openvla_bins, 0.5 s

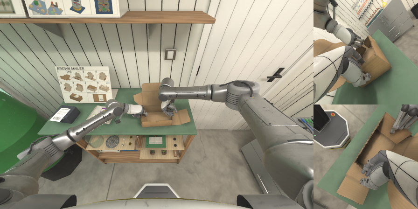R 122 58 770, 69 49 53, -72 49 49, 14, tips 16 35 134, 25 66 136, 7 66 135, -11 66 132. L -105 87 795, 23 44 87, -96 26 12, 7, tips 17 -37 132, 18 -73 134, 7 -48 67, -11 -46 61. Base. Head 0 48. Camera 695, 0 -67 -74

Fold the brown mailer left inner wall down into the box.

128 128 128 128 128 128 46 128 128 128 128 128 128 128 128 128 128 128 128 129 134 135 90 125 142 1 129 126 126 128 126 130 128 128 128 128 128 128 128 128 128 128 128
